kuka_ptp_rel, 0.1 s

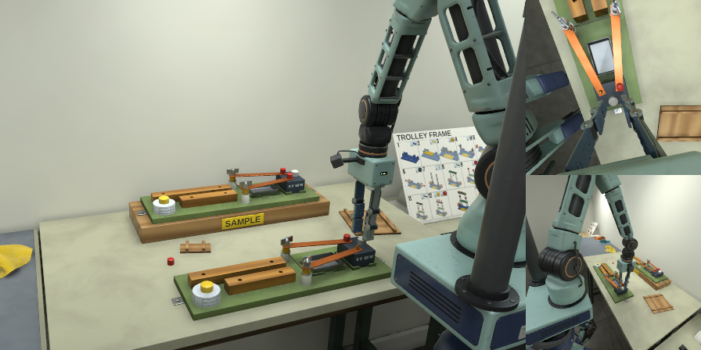R joints -37 21 -32 137 25 27 75, 350 46 99, 0 0 -100, 100 0 0, 33. Torso joints 375. Base. Camera -541 729 627, 85 -40 -35, -41 -91 4

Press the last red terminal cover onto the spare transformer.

PTP_REL {A1 -2.93, A2 -0.87, A3 -0.78, A4 -1.64, A5 -1.85, A6 2.23, A7 3.56}
